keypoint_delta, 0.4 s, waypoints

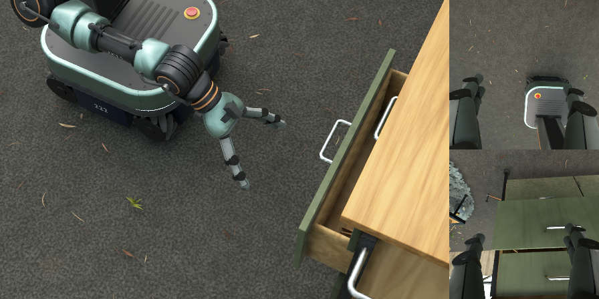R 31 1124 632, 62 71 -33, 46 0 89, 126, tips 0 -75 146, 12 74 146, -12 74 146. L 160 1113 1292, 0 100 0, -47 0 -88, 126, tips 0 75 145, 12 -74 147, -12 -74 147. Camera 1305, -3 87 49, 100 3 0

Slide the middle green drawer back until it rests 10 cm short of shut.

done
